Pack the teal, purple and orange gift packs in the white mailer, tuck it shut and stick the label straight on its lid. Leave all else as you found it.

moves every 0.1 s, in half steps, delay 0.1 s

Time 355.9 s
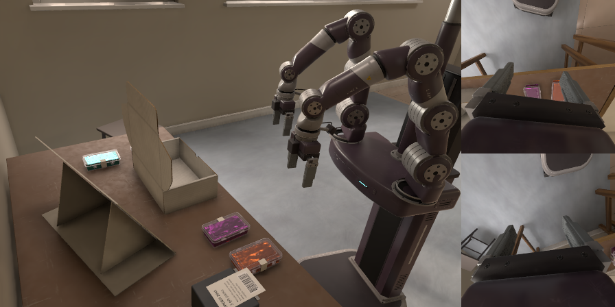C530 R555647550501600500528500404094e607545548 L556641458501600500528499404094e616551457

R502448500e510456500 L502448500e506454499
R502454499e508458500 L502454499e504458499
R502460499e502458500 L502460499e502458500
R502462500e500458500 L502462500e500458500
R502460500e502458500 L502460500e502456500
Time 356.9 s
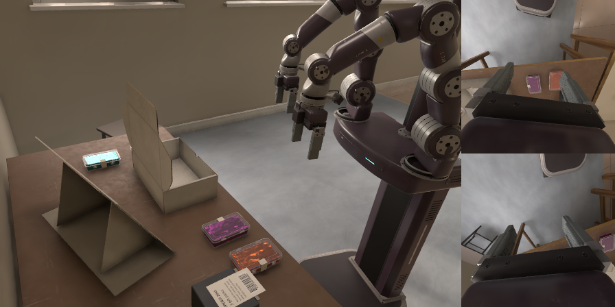C530 R555623550501600500528500404094e607523548 L556617458501600500528499404094e617528457

R502458500e504458499 L502458500e502456500
R502462499e502460500 L502460499e502458500
R502462499e502460500 L502462499e502460500
R502462500e500460500 L502464500e500460500
R502466500e498460500 L502468500e498460500
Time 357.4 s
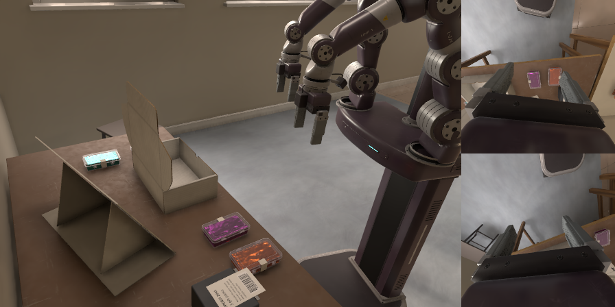C530 R555612550501600500528500404094e608511548 L556606458501600500528499404094e617517457

R502476499e492462500 L502476500e496462499
R502488499e494476501 L502486499e498478500
hold
hold
hold
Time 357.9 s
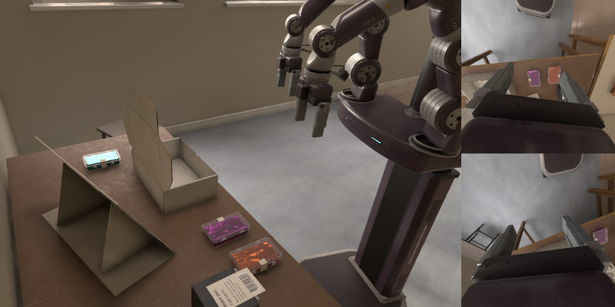C530 R555608550501600500528500404094e606504548 L556601458501600500528499404094e616510457

hold
hold
R492536506 L518530486
R481578512 L536562469
R474608514 L549584458
R470622515501500502500 L557598450
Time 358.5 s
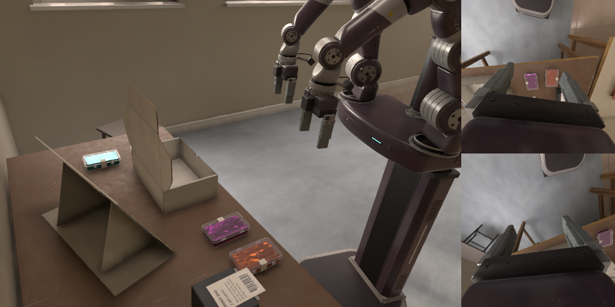C530 R553615552501600500528499404094e598506549 L560608455501600500528500404094e616510456

R469628519501500504500 L562604447500500502500
R473620518 L562602447
R480598514 L564604445
R486568509 L566606446
R495534505 L564602447
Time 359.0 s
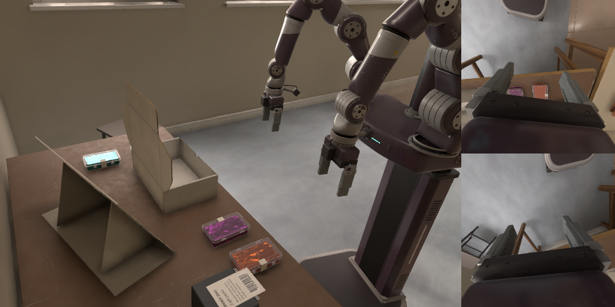C530 R545647556501600500528499404094e569524554 L576635441500600501528501404094e608517448

L559596450
L546574462
L533552473
L520528486
L507510496
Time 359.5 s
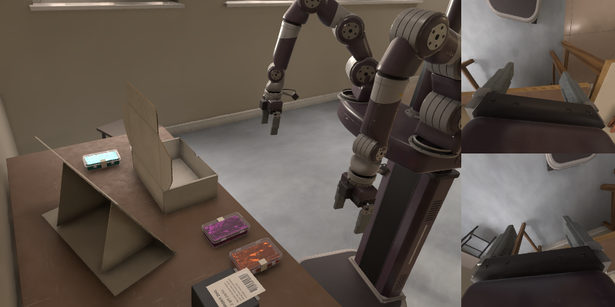C530 R544651557500600500528500404094e565527554 L589658429500600500528500404094e599531434

hold
hold
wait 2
R502502500
L502504500
hold
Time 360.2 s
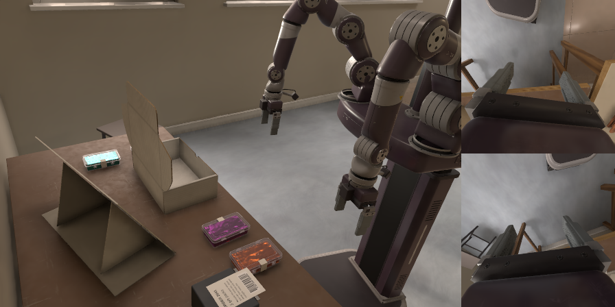C530 R544651557500600500528500404094e565527554 L590658429500600500528500404094e599532433

hold
hold
B502499501
B507495503
B514490506
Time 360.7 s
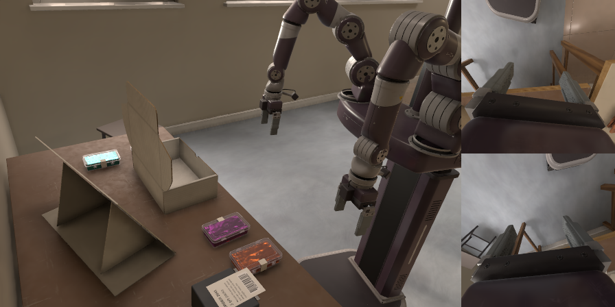C530 R544651557500600500529500404094e565527554 L590659429500600500528500404094e598533433

R498504501 B521485509
B529480512
L498502501 B536476516
B541473518
B546469520
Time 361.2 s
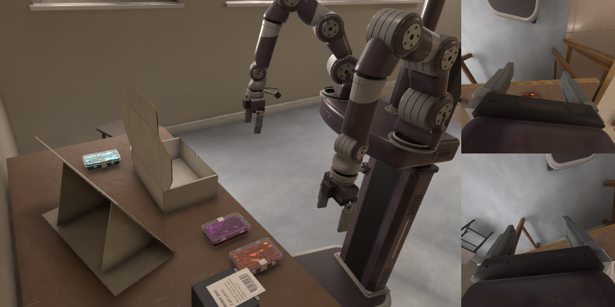C530 R527651557500600500532500405094e548527556 L578658432500600500532500405094e586533436

B550466522
B553464523
B556462524
B557462525
B557462525
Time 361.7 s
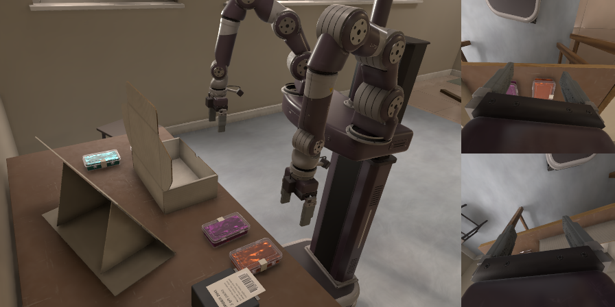C530 R487651556500600500541500409094e512527557 L549658436500600500540500408094e560533441

B558462525
B555463524
B552465522
B549467521
B543471519
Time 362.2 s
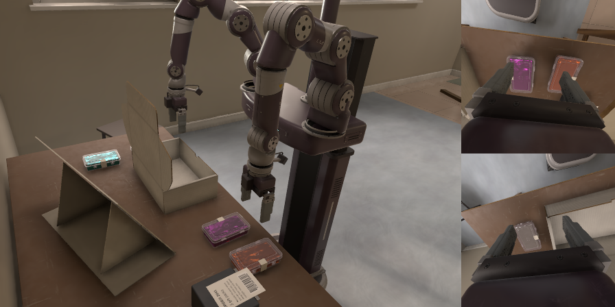C530 R451651552500600500548500412094e473527554 L524659437500600500548500412094e532533443

B538474516
B531478513
B525483511
B518488508
B510493504
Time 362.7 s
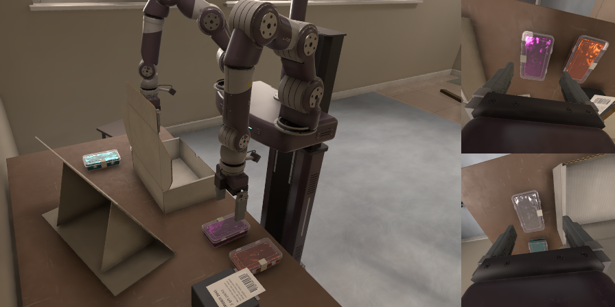C530 R425651547500600500554500416094e448527551 L504658437500600500553500415094e513533444

hold
hold
hold
hold
hold
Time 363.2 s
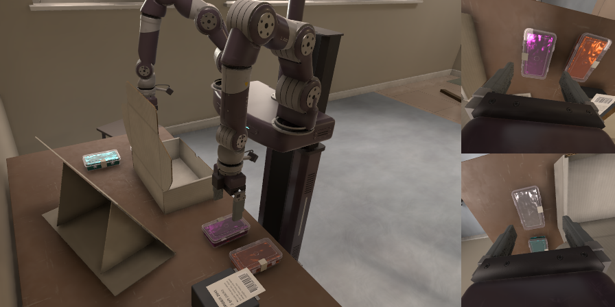C530 R424651547500600500554500416094e445527550 L504658437500600500553500415094e511533444

hold
hold
hold
R478498531e501498503 L503526502e480518482
R450498561e486508545 L501552503e466542471
